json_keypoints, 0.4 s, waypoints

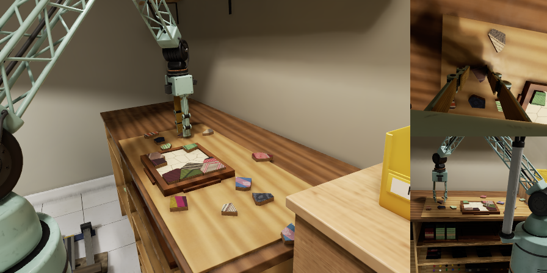R 625 603 841, 0 0 -100, 4 -100 0, 60. Base. Camera 236 -559 1230, 37 87 -33, 91 -41 -7
{"arm": {"points": [625.2, 602.7, 961.4, 623.2, 642.6, 841.4, 626.5, 562.7, 841.4]}, "base": [0.0, 0.0, 0.000]}

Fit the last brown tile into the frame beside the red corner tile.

{"arm": {"points": [625.2, 602.8, 961.4, 624.4, 616.7, 841.4, 625.5, 588.8, 841.4]}, "base": [0.1, -0.1, 0.000]}
